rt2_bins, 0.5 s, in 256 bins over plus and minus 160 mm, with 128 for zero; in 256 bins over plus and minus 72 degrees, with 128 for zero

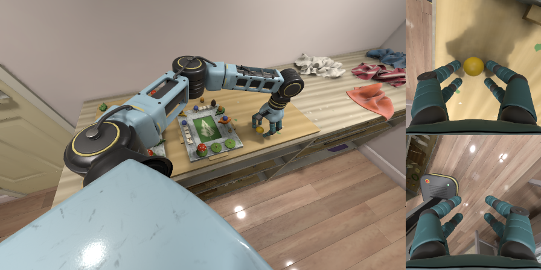R 308 -399 970, 0 0 -100, 19 -98 0, 40, tips 18 -28 131, 19 28 131, -19 28 131, -19 -28 131. L 558 143 882, 0 1 -100, 18 98 1, 42, tips 19 29 131, 19 -29 131, -19 -29 131, -19 29 131. Base. Head 46 53. Camera 105 52 1344, 41 43 -80, 72 -69 0

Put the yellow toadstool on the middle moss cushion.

0 128 128 128 128 128 128 164 128 128 128 128 128 128 128 128 128 128 128 128 128 128 125 128 128 128 187 128 121 128 128 135 128 128 135 128 128 121 128 128 128 128 128 128
